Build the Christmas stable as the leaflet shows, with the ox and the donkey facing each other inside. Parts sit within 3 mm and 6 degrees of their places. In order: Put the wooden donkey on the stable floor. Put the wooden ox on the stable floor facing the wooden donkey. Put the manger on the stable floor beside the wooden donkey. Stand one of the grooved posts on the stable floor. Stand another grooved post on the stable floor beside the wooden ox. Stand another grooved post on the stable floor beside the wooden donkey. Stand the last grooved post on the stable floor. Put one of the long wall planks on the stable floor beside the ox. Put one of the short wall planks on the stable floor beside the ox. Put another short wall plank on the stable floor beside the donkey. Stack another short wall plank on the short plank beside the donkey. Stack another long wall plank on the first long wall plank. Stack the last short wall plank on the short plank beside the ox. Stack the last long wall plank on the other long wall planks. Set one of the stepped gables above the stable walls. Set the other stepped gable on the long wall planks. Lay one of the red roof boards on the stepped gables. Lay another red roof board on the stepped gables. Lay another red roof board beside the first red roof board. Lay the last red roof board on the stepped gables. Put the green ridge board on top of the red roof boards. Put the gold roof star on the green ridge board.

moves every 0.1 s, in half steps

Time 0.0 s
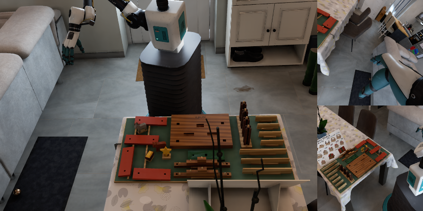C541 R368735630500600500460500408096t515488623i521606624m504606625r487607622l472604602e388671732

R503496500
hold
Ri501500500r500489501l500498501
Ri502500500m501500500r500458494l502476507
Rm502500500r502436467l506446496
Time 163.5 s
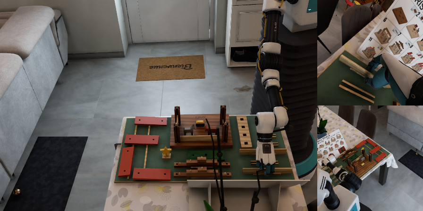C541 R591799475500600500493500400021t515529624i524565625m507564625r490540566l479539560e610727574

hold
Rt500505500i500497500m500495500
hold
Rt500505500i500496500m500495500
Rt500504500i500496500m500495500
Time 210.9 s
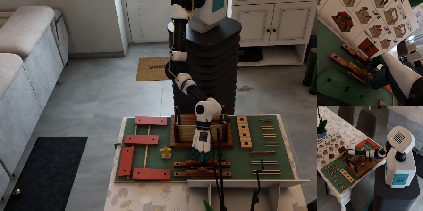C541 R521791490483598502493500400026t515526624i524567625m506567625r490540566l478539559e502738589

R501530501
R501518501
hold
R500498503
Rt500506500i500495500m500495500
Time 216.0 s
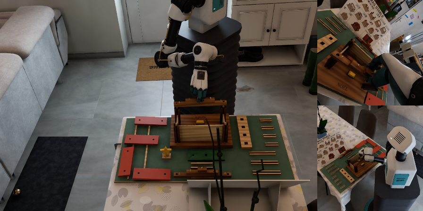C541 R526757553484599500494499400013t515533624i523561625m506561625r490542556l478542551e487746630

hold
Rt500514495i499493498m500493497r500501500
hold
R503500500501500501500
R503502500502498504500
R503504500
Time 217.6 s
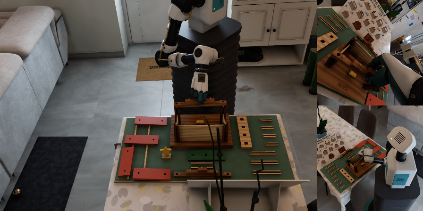C541 R526760553483599500495499400013t513533624i523561625m506561625r490543556l478542551e488747632

R504494501500500500500t504514496
R504494501496504499500
R503494503493506502500
R504496504
hold
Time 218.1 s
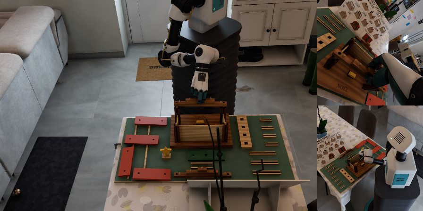C541 R526760553482598498492496400013t514532624i523561625m506561625r490543556l478542551e492748635

R503498500499500499500
R503498500
hold
R503496500501498501500
R501496499503492500500
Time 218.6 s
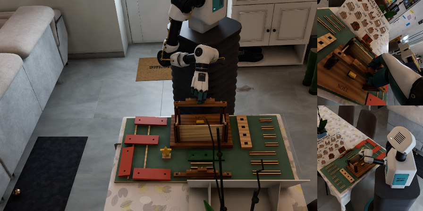C541 R526760553483598498493497400013t514532624i523561625m506561625r490543556l478542551e491748635

R501496499503490500500
R500498500
R503502500
R504504501
R504508501
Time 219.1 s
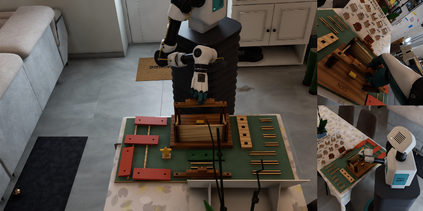C541 R526760553483599498497497400013t514532624i523561625m506561625r490543556l478542551e487746633

R503512503
R503512500
R503512500
R503508500
hold
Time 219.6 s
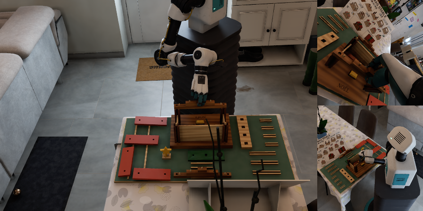C541 R526763553483599498497497400013t514532624i523561625m506561625r490543556l478542551e487746635

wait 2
Rt503511497i499494498m500495498
Rt501504499i500498499m500498499
Rt500499500i500501500m500501500
Rt500497500i500503500m500503500
Rt500496500i500505500m500505500
hold
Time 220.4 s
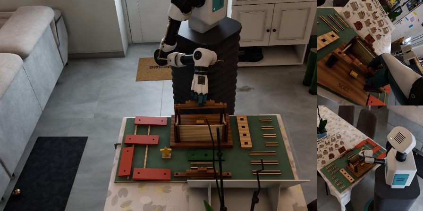C541 R526764553483599498497497400019t514529624i523564625m506563625r490543556l478542551e487746635

Rr500499502l500499501
Rr500497503l501498503
R504496501t501499500m500501500r500498506l501497504
Rr500500504l501499505
R503492500r500500503
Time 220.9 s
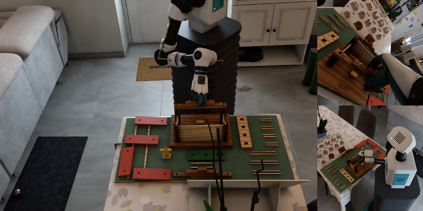C541 R526764553483599498497497400024t514527624i523566625m506566625r490540561l479539555e487746635

R503472500r500500502l500500503
R503448500r500500502
R504432498r500500502l500500502
R504428493r500500502
R506438481r500500502
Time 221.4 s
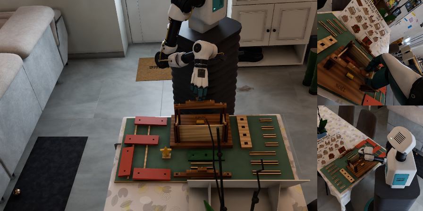C541 R526752553483599498497497400025t515527624i523566625m506567625r490541564l479539559e488746627

R508458464500498503500
R513486439r500499501
R513510417500498503500
R512532400500498503500
R509544392500498503500
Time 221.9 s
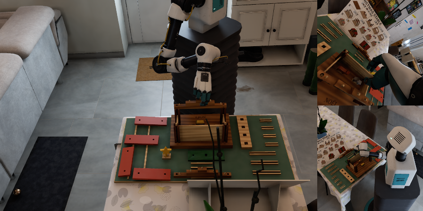C541 R528750536481598498498498400025t515527624i523566625m506567625r490540566l479539559e485742608

R507546385500498503500
R501546382
R497544381
R491542381499502499500t500497500i500503500m500503500
R487536380499504499500
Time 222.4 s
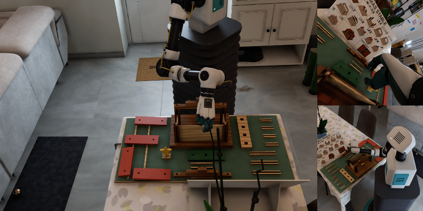C541 R527762506480598500498499400026t515526624i523567625m506567625r490540566l479539559e491737593

R483534382500504497500
R479538386500504497500
R477544401497504497500
R479554425497504497500
R485562448499504499500
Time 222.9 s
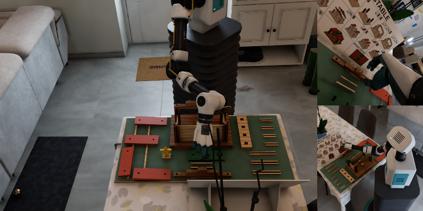C541 R522773479482598501494500400031t515524624i523569625m506570625r490540566l479539559e504731579

R493558475499502499500
R500546492
R501526501
R500510503
hold
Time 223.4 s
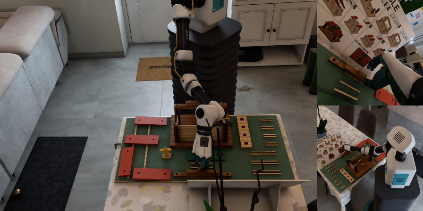C541 R521783475483599501493500400031t515524624i523569625m506570625r490540566l479539559e509730577

hold
hold
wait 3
R499494504
hold
hold
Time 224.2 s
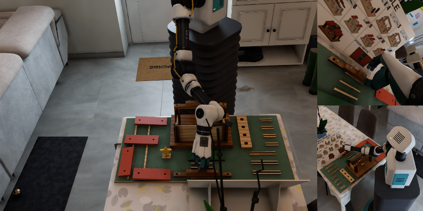C541 R521783476483599501493500400031t515524624i523569625m506570625r490540566l479539559e509730577

hold
R499510501
R499526501500502500500
R500538503
R500538503
R500538503
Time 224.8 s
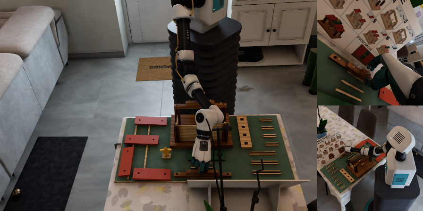C541 R520790475483599502493500400031t515524624i523569625m506570625r490540566l479539559e512730577

R500530503
R502518504
hold
R500496503
Rt500505500i500496500m500496500
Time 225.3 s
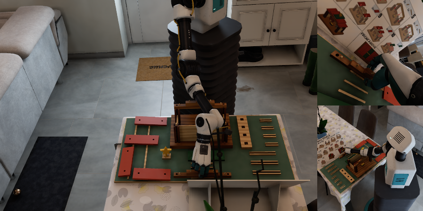C541 R520795475483599501493500400031t515524624i523569625m506570625r490540566l479539559e514730577

hold
Rt500505500i500496500m500496500
Rt500504500i500496500m500496500
Rt500504500i500496500m500496500
Ri500496500m500496500
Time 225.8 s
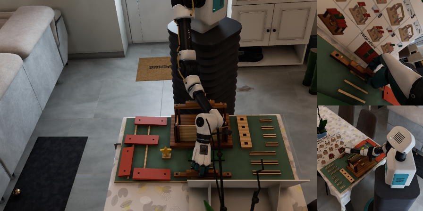C541 R520795475483599501493500400018t515530624i523563625m506563625r490540566l479539559e514730577

Rt500504500i500496500m500496500
Rt500499500i500495500m500496500
Rt501505498i500498499m500499499
Rt501511496i499497498m500497498r500500498l500500498
Rt502517495i499496498m500496498r500500497l501500497
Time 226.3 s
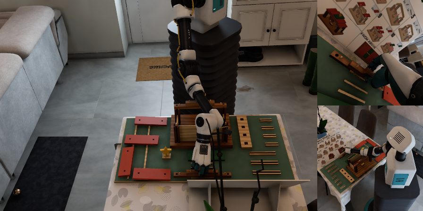C541 R520795475483599501493500400015t515532624i524561625m506562625r490540566l479539559e514730577

R500494503t501514496i499494498
R500490503t501512497m499494498r500500497l501501498
R500480503r500500497l500500498
R500470503l500500498
R500466503m500494497r500500497l500500498
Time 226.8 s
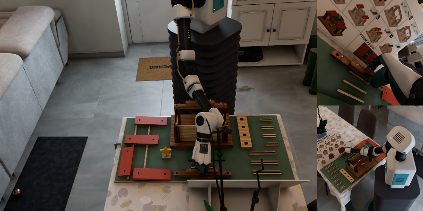C541 R520793475483599501493500400014t515533624i524561625m506562625r490540561l479540555e513730577

R500470503
R500480503r500501497l500501498
R500488503
hold
Rr499501499l500501498
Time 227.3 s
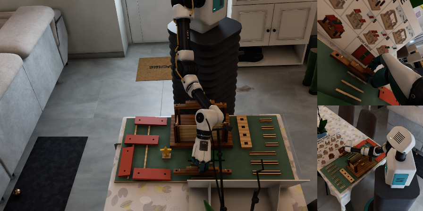C541 R520789475483599501493500400014t515533624i524561625m506561625r491540558l479541552e511730577

hold
R502482504
R502456507r500501499
R499428518
R500408535
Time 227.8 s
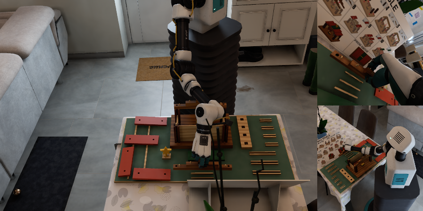C541 R520780477483599501493500400014t515533624i524561625m506561625r490542556l478542551e508731578

R503400557r500502499
R507406579
R506420597
R508432610501500499500
R508444616
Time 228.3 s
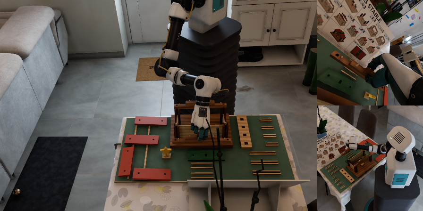C541 R522760499483599500493499400014t515533624i524561625m506561625r490543556l478542551e489733587

R510454617
R508466610
R507480596
R506496570
R506510544
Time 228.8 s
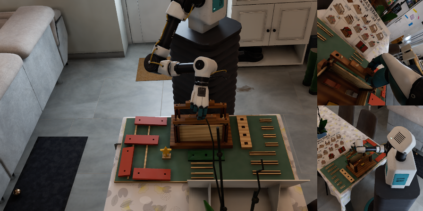C541 R523754521484599500493499400014t515533624i524561625m506561625r490543556l478542551e476732597

R504514522
R503510511
R503502503500500500500
hold
hold
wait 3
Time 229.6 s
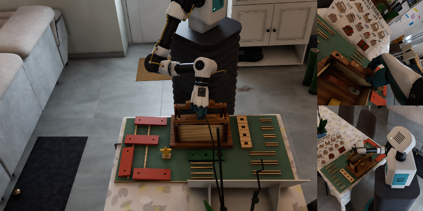C541 R523757524484599501493500400014t515533624i524561625m506561625r490543556l478542551e476734599

R504498501
hold
hold
R503498500
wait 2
R501498501
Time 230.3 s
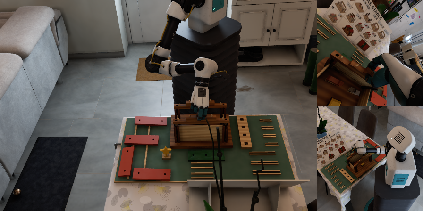C541 R523757523484599501493500400014t515533624i524561625m506561625r490543556l478542551e477734600

R501500501
R501504501
R503506500
R503510500
R501510501
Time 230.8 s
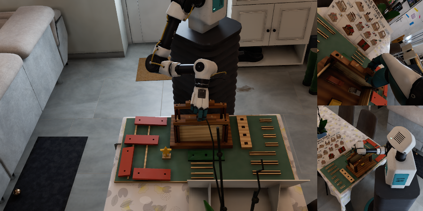C541 R523759523484599501493500400014t515533624i524561625m506561625r490543556l478542551e477735601

R501510501
R501508501
R504504501
R503502503
hold
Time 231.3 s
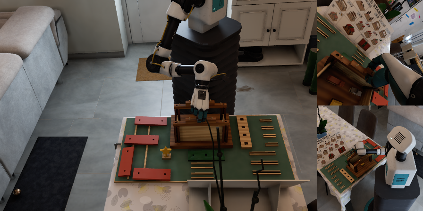C541 R523761523484599500493499400013t515533624i524561625m506561624r490543556l478542551e478736602

hold
Rt501506498i499497499m500497499
Rt500501500i500499500m500499500
Rt500498500i500502500m500502500
Rt500496500i500504500m500504500
Ri500504500
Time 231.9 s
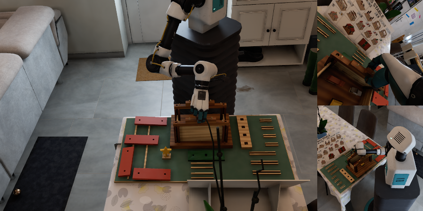C541 R523761523484599501493500400018t515530624i523563625m507563625r490543556l478542551e478736602

hold
Rt500498500r500498504l500499504
Ri500501500m500501500r500499503l500499503
Rr500498507l501498506
R503496500r500499504l500500503
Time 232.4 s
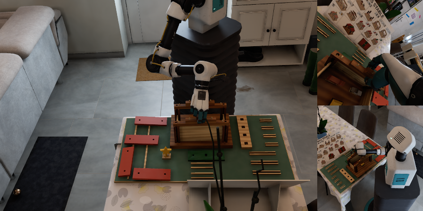C541 R523761523484599501493500400024t514527624i524566625m507566625r490541561l479540555e478736602

R503486500r500500504l500500503
R501468501r500500502l500500502
R501450501t501487500i500513500m500513500r500500502
R501442501t501476500i500524500m500522501
R501446496t500478500m500522500r500500502l500500501
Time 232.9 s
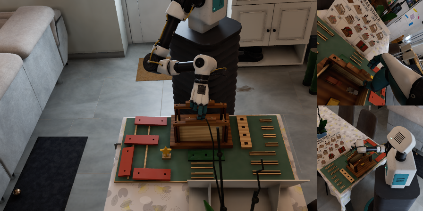C541 R523753523484599501493499400046t515517624i524578626m507577625r490541564l478540558e475732597

R498456490501504499500m500513500r500499501
R492472476500506497500r500499501
R485486462500508497500r500499501
R479502451501510496500l501499501
R477508444500512494500
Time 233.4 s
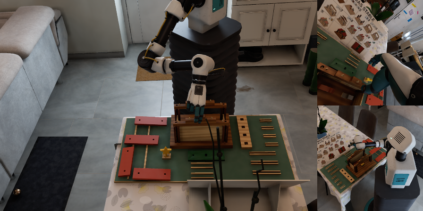C541 R519748515487599502486501401072t515503624i524590625m507590625r490540566l479539559e469722589

R479512449498512496500
R485510460498510496500
R492504476
R495498490499502499500
R500498500
